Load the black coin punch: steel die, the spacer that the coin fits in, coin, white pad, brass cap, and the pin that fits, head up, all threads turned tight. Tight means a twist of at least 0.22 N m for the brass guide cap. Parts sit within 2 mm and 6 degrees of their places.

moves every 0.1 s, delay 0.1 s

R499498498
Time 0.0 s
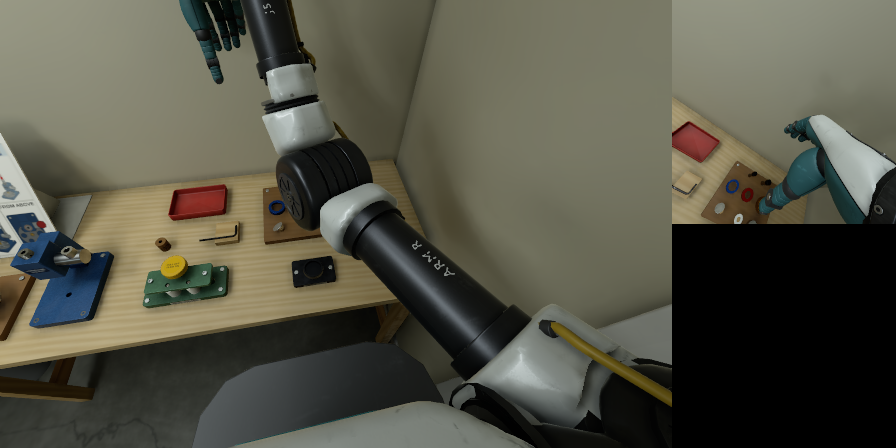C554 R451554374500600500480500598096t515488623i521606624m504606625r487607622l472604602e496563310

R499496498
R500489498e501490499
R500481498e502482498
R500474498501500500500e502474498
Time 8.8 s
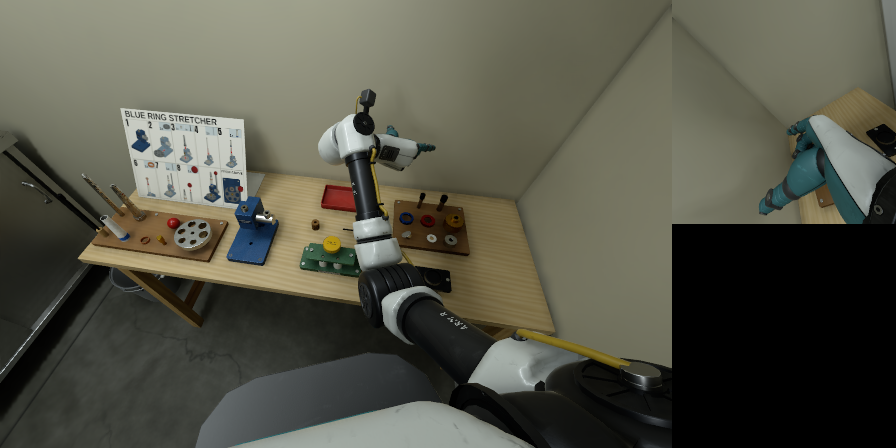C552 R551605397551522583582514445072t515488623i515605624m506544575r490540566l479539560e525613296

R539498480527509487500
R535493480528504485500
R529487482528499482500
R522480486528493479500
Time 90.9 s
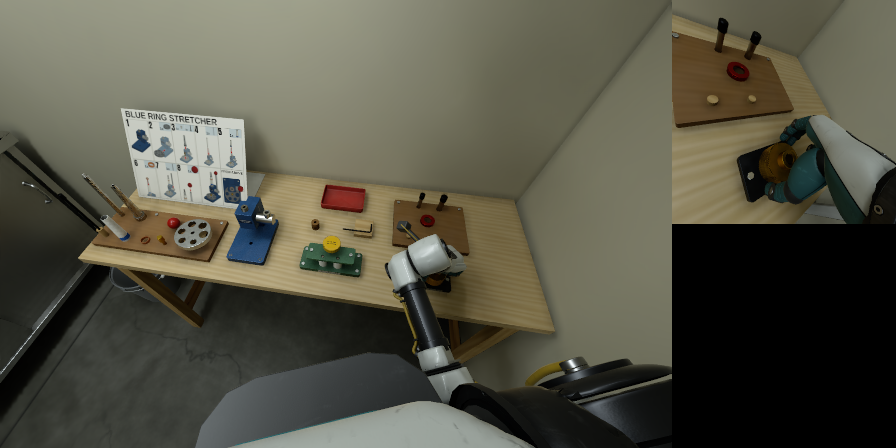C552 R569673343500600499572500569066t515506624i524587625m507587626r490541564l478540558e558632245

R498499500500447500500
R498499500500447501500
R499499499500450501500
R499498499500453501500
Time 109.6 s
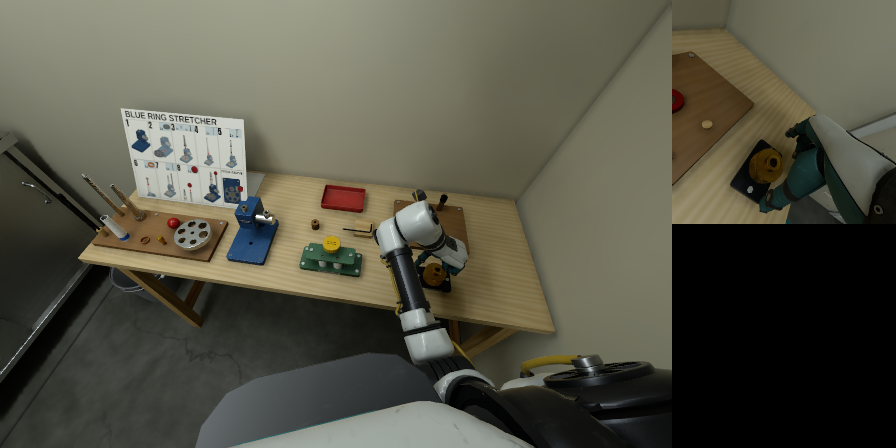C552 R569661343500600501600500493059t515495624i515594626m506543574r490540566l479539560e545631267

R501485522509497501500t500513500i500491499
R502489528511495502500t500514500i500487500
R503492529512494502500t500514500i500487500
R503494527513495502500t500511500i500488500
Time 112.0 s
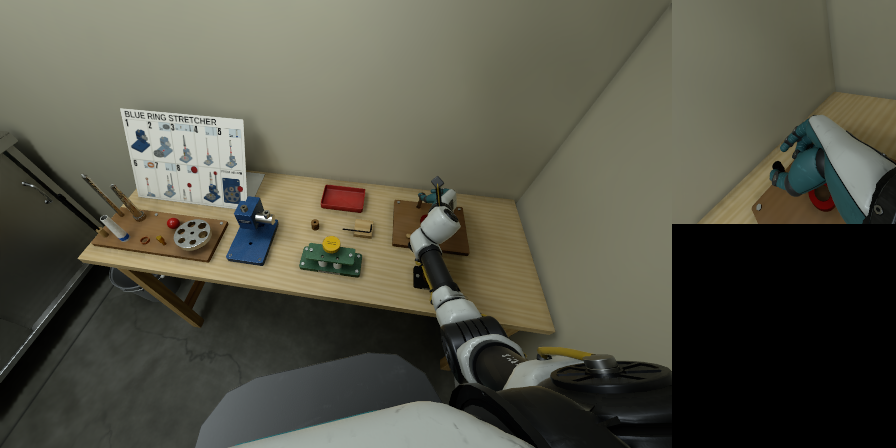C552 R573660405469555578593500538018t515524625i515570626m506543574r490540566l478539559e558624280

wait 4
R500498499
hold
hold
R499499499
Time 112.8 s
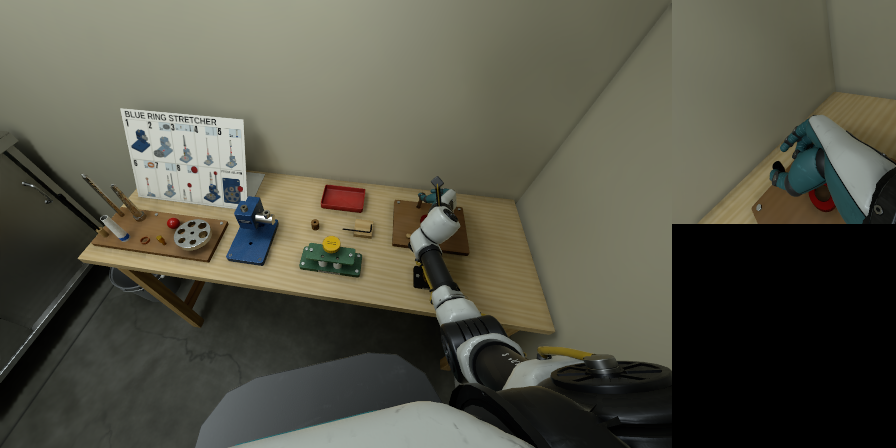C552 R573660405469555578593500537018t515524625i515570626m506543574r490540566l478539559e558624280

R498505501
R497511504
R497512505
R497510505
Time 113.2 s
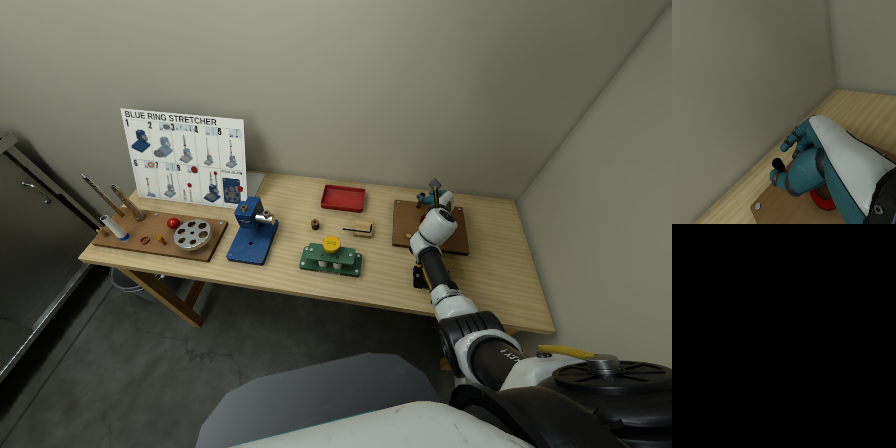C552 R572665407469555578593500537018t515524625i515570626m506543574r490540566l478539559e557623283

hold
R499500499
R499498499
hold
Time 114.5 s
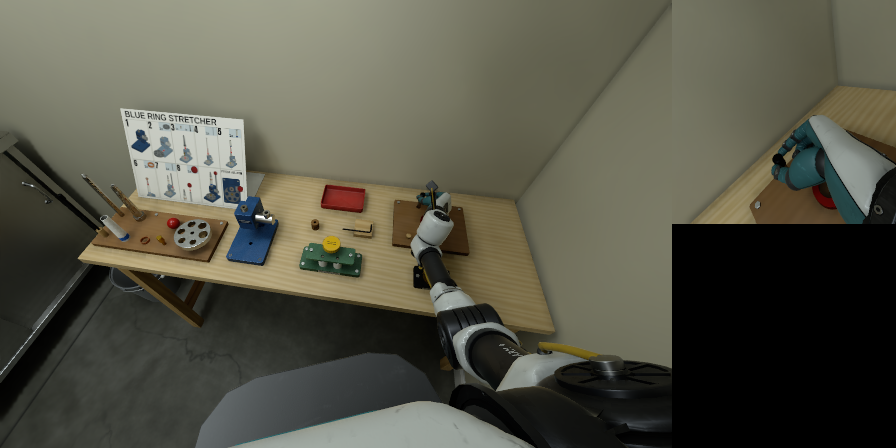C552 R572666408469555578593500537005t515532625i516560627m506543574r490540566l478539559e556622285

Rt501512496i502489496m500500497r500500497l501500497
Ri502489496m500500497r500500497
R499496499m500500497r500500497l501500497
R499490498m500500497r500500497
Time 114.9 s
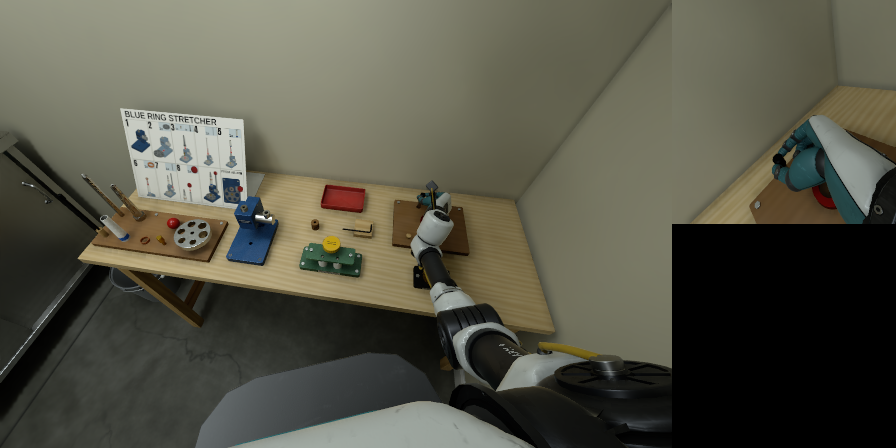C552 R572667408469555578593500537004t515533624i516559625m506544572r490540563l479539557e556622284

R499484497m500500497r500500497l500500498
R499480492t501512496m500500497r500500497l500500498
R499478483
R499478470m500500497r500501497l500501498
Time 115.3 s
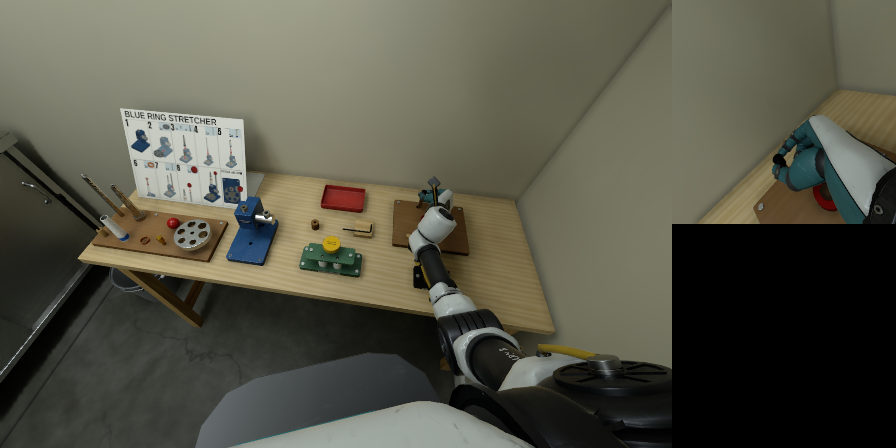C552 R572661406469555578593500537004t515533624i516559625m506544568r490540560l479539554e557625279

R498479459501499500500
R498482453t502511497m500500497l500501498
R498483453500499500500m500500497r499501499l500501499
R498485452500498500500
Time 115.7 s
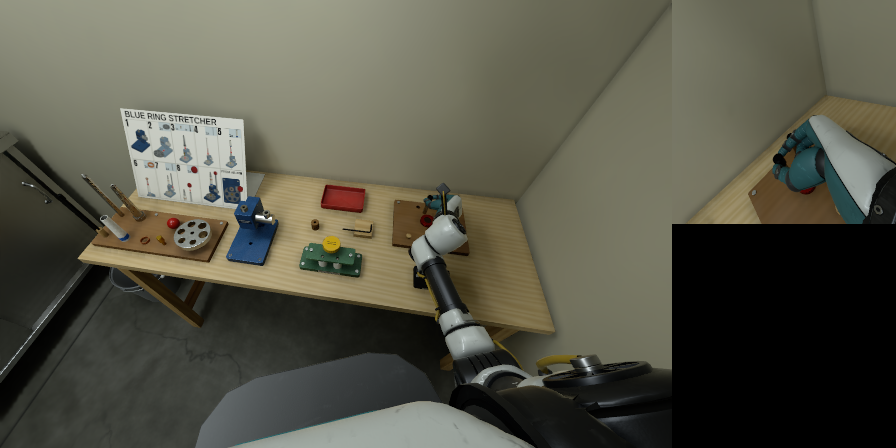C552 R571653389468554577592500538004t515533624i516560625m506544565r490541557l479540552e564629259

R497487451
R497489451m500501499r500502499l500501499
R498490451501499500500
R498492451
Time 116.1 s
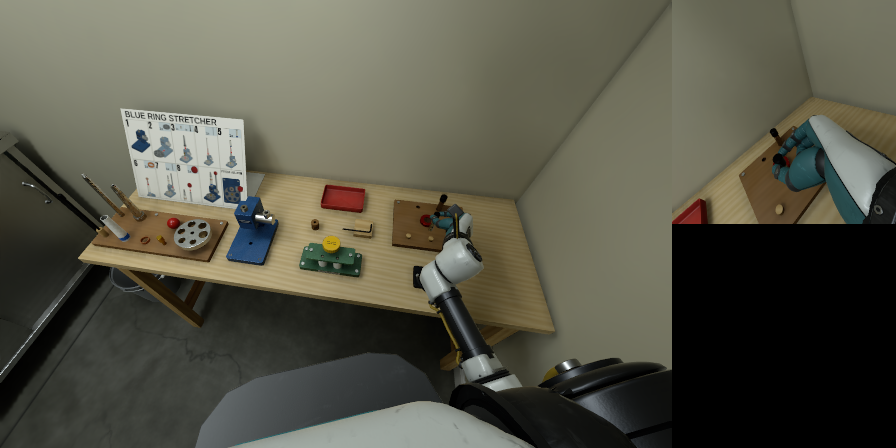C552 R571648368467555577592500540004t515533624i516559625m506545562r490542556l478542551e573627239

R498494451500498500500
R497497455
R497501460
R498505472
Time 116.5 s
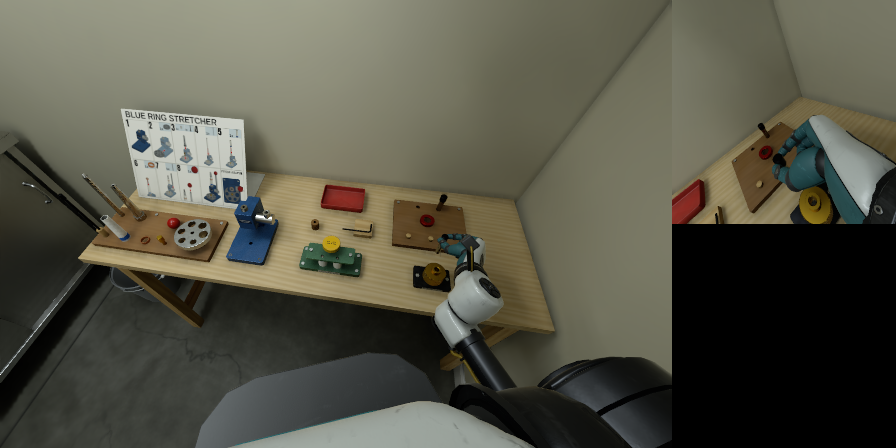C552 R570647347465555576591500541005t515533624i516559625m506545562r490543556l478542551e581619221

R498508484
R498506494
hold
R499499501
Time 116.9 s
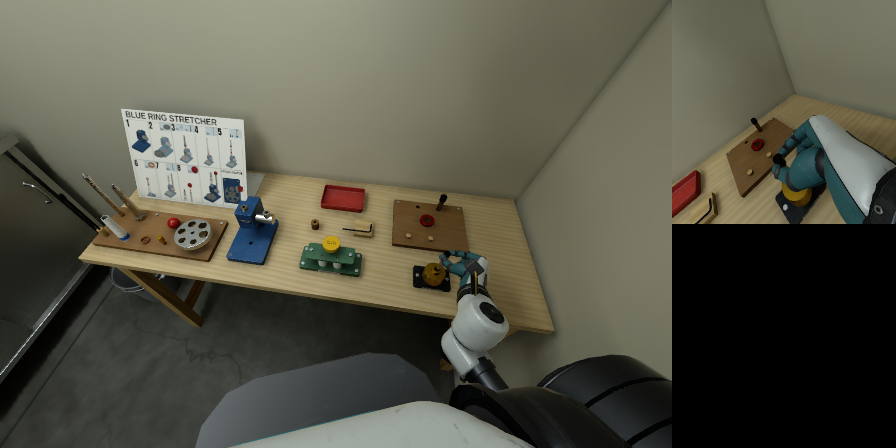C552 R570649341465554576591500542005t515533624i516559625m506545562r490543556l478542551e582617217

hold
hold
hold
R499499502
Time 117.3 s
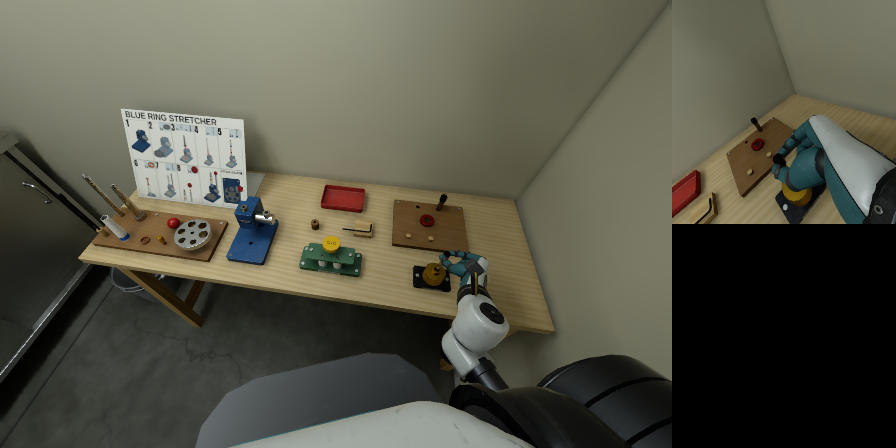C552 R570649341465554576591500542005t515533624i516559625m506545562r490543556l478542551e582617217

R498500502
hold
hold
hold
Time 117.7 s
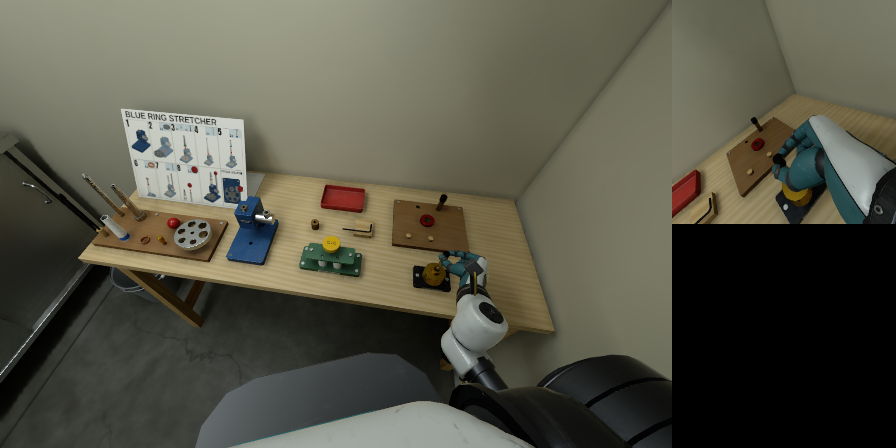C552 R570650341465554576591500542005t515533624i516559625m506545562r490543556l478542551e582618217

R499499501
R498501502
R498502502
R498503501
R499504501
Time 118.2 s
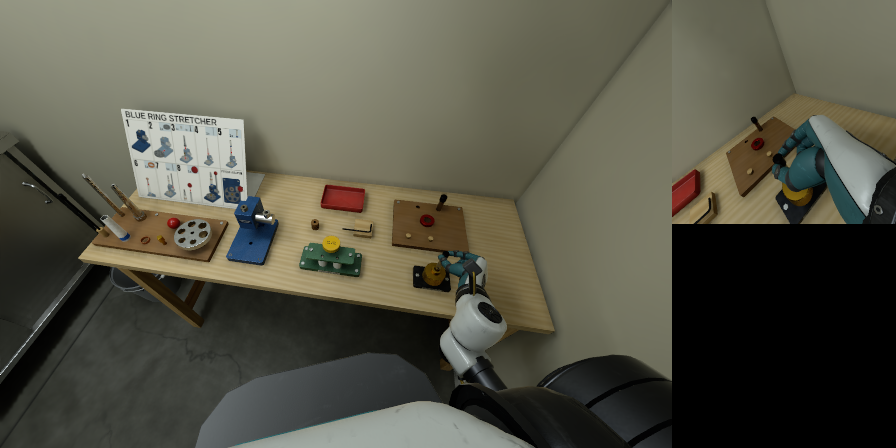C552 R570651341465554576591500542005t515533624i516559625m506545562r490543556l478542551e581618217

R499505501t503512497
R499504501
R499504501
R499504501
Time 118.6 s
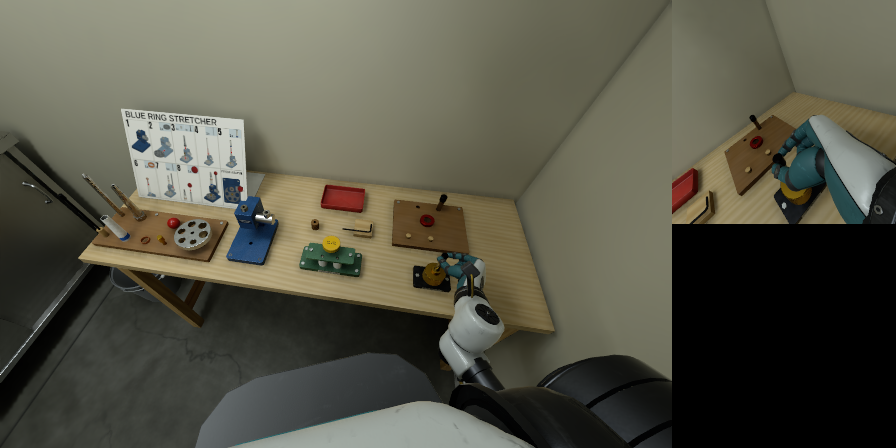C552 R570653341465554576591500542005t516533624i516560625m506545562r490543556l478542551e580619218

R499504501
R498504501
R498504501
R499505501
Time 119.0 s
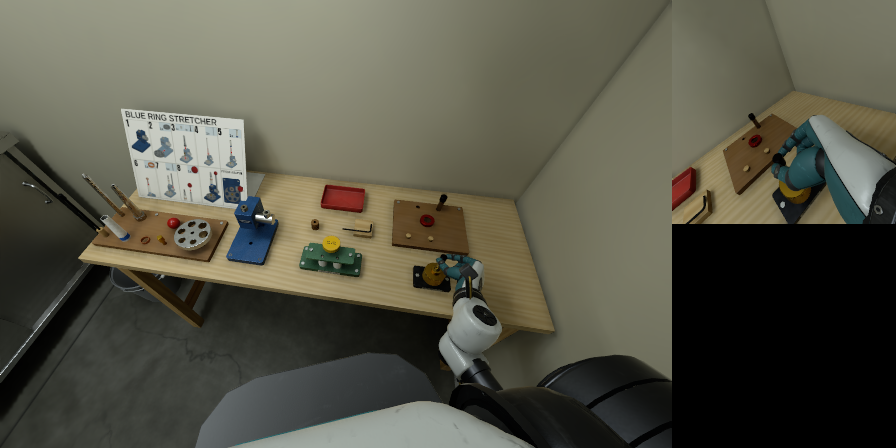C552 R570656341465554576591500542004t516533624i516560625m506545562r490543556l478542551e579620218

R499505501
R499503500
R499501500
hold
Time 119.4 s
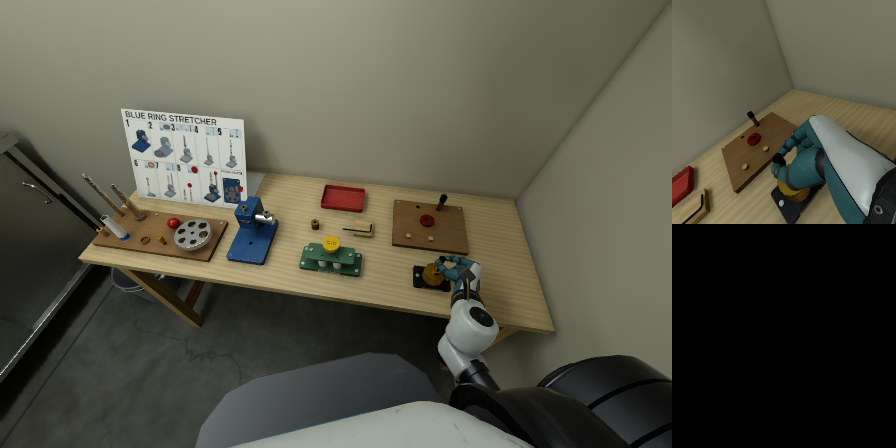C552 R570657341465554576591500542004t517533624i516560625m506545562r490543556l478542551e578620218

hold
R499499503
R499498504
R497498504
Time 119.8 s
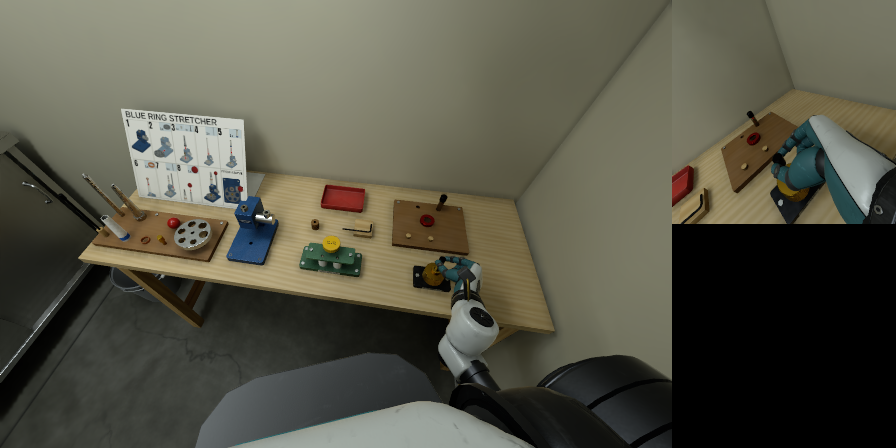C552 R570658342465555576591500542005t516532625i516559625m506545562r490543556l478542551e578620219

R496498503
R496498502
R496498500
R497498499
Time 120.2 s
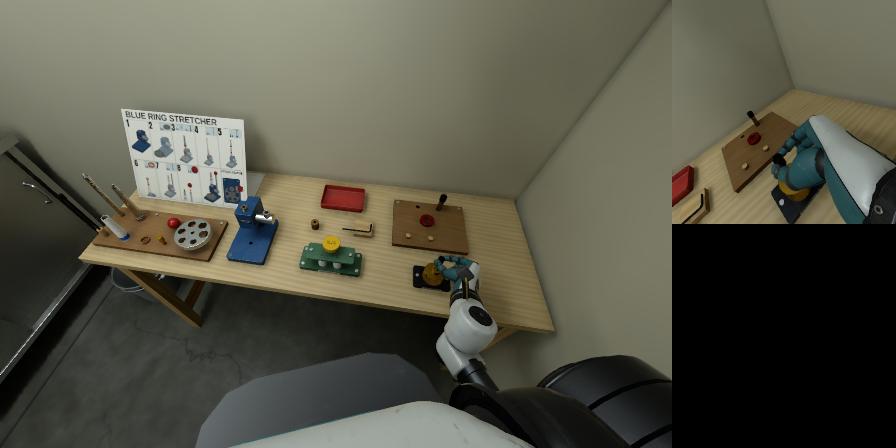C552 R569658342465555576591500542005t516533625i516559625m506545562r490543556l478542551e577620218

R498498498
R500498498
R501498498
R502498499
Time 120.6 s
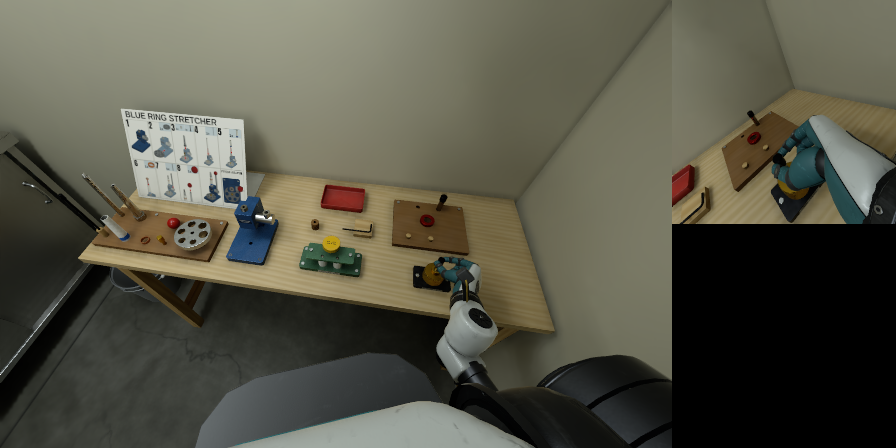C552 R569657341465555576591500542005t516533625i516559625m506545562r490543556l478542551e578619217

R503499501
R502499503
R501499504t500512496
R500498504
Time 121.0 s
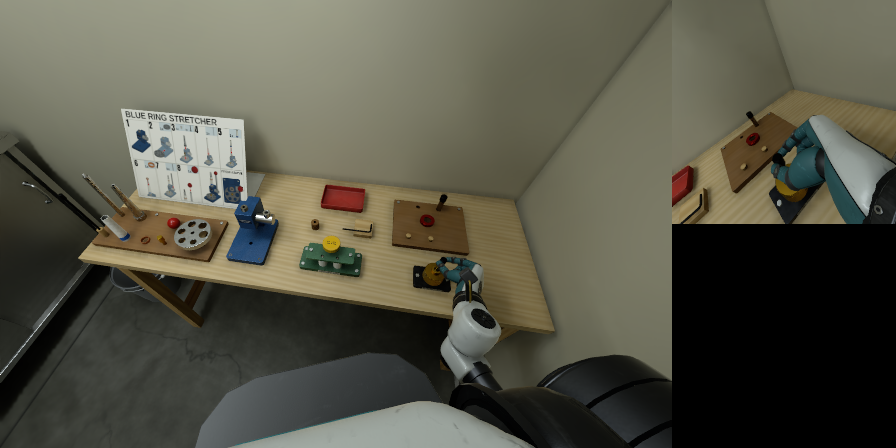C552 R571657341465554576591500542005t517532625i516559625m506545562r490543556l478542551e580619218

R499499504
R498499504
R496499504
R495499503
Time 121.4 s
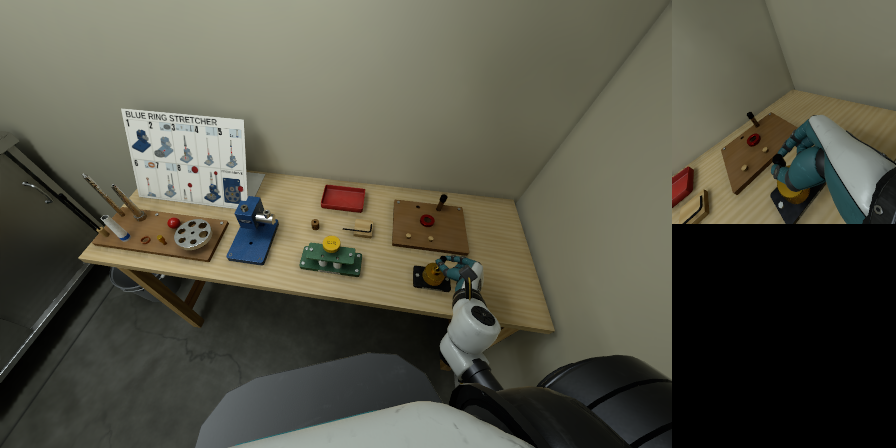C552 R570657342465554576591500542005t516532625i516558625m506545562r490543556l478542551e579620219

R495499502
R497499500
R498499499
R499499499
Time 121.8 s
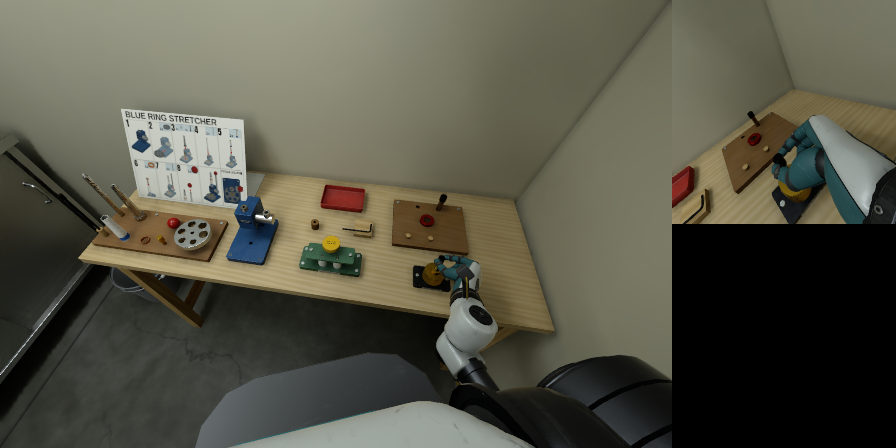C552 R569657342465554576591500542005t516532624i516559625m506545562r490543556l478542551e578620218

R500500499
hold
hold
R499499501
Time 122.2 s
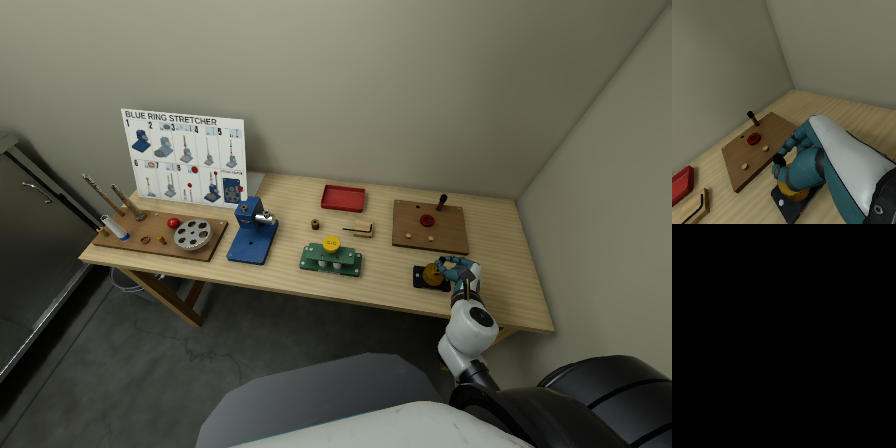C552 R570658341465554576591500542005t516533624i516559625m506545562r490543556l478542551e578620218

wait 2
Rt501506498i501495498
Rt501500500i500499500
Rt500498500i500502500
Rt500496500i500504500
Rt500490500i500511500m500500502r500499502l500499501
Rt499479500i499522500m500499507r500497503l501497503
Rt499479500i499522500m500498508r500499505l500499504
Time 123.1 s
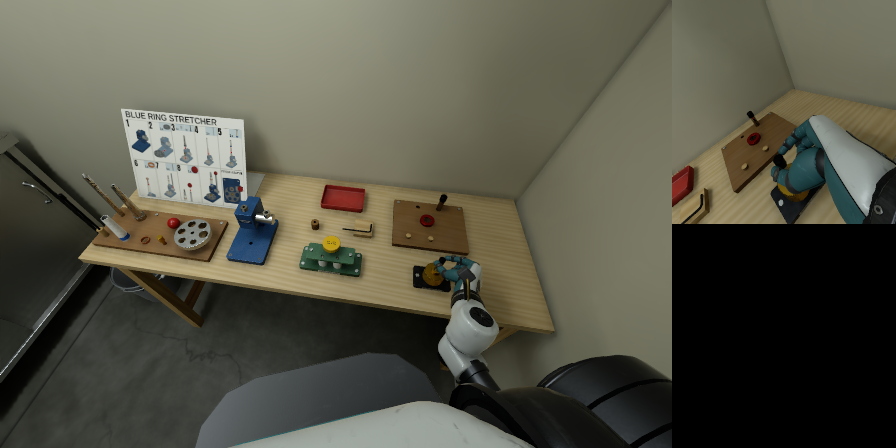C552 R570658341465554576591500542017t516524624i516568626m506545564r490542557l478541551e578620218

Rm500499507r500499503l500499503
Rm500500505r500500502l501499506
Rr500500502
Rm500500502r500500502
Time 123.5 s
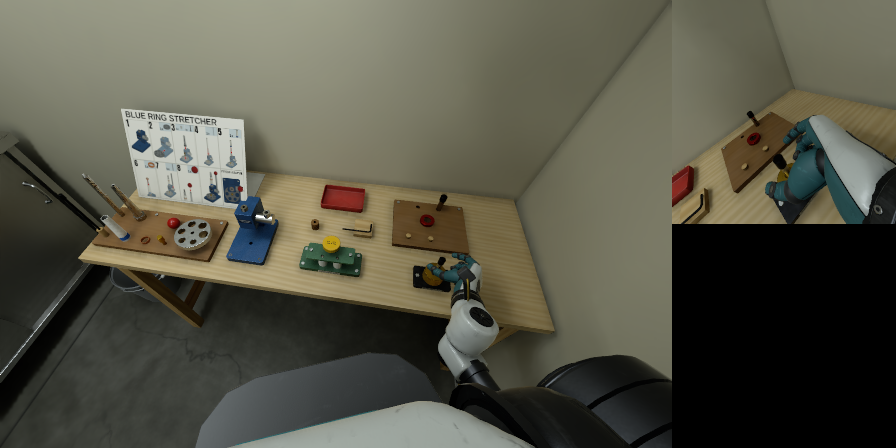C552 R570658342465554576591500542044t515506624i515587625m506543573r490541561l479539557e578620218

Rr500500502
Rr500500502
Rr500500502
R500496497r500500502
R503491492
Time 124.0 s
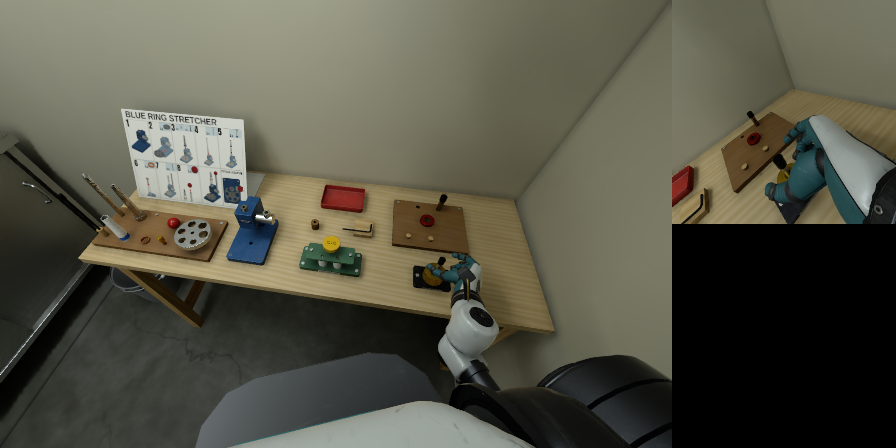C552 R570657341465554576591500542044t515506624i515587625m506543574r490541565l479539559e579619217

R506486486500501500500
R507482481500503500500
R508478477500505500500r500499501
R510475474500507499500
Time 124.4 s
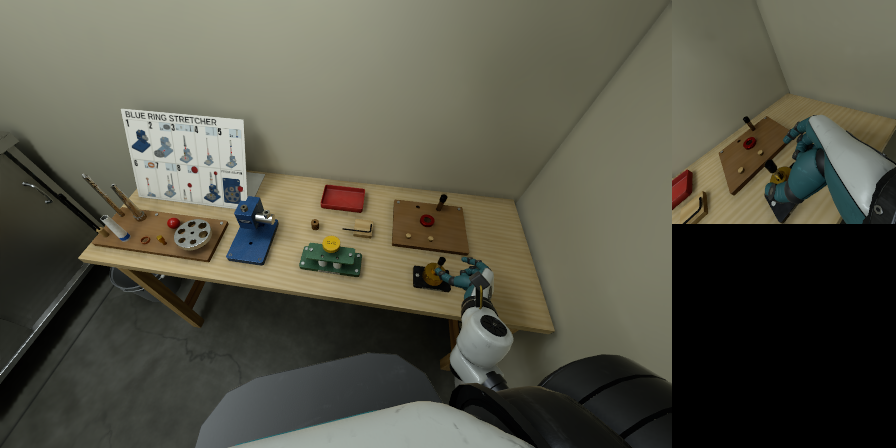C552 R574650333468555577593500538044t515506624i515587625m506543574r490540566l479539559e588611212

R509477476500508499500
R506483482500507500500
R503490490
R500495497
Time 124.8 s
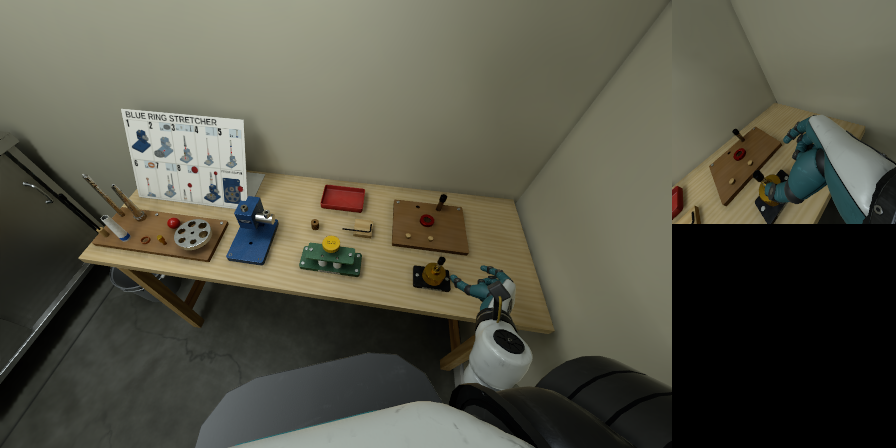C552 R578643325475555580596500529044t515506624i515587625m506543574r490540566l479539559e594602208

hold
hold
hold
hold
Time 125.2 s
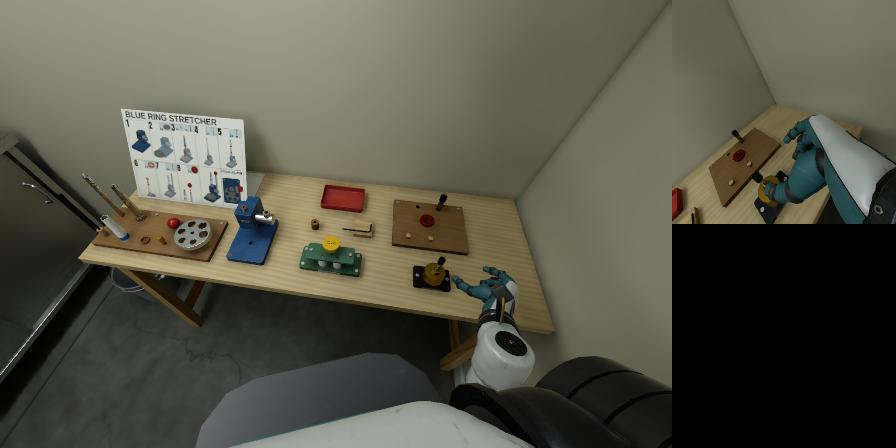C552 R577643324475555580596500529044t515506624i515587625m506543574r490540566l479539559e595602208

hold
hold
hold
hold
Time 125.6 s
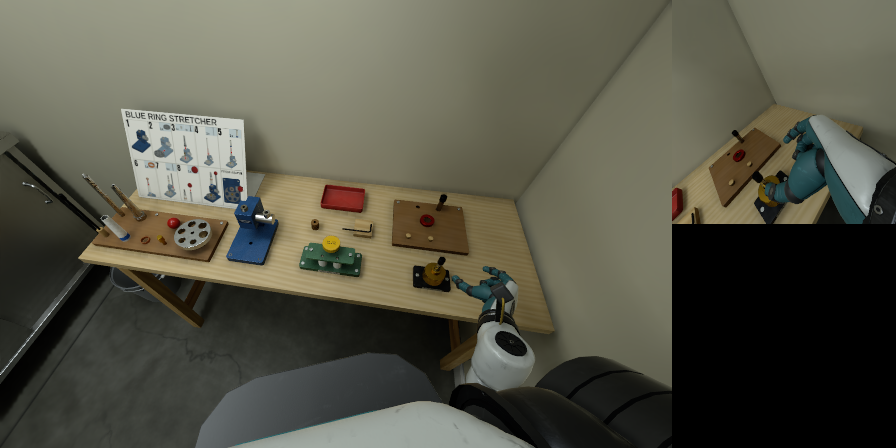C552 R577643324475555580596500529044t515506624i515587625m506543574r490540566l479539559e595602208

done
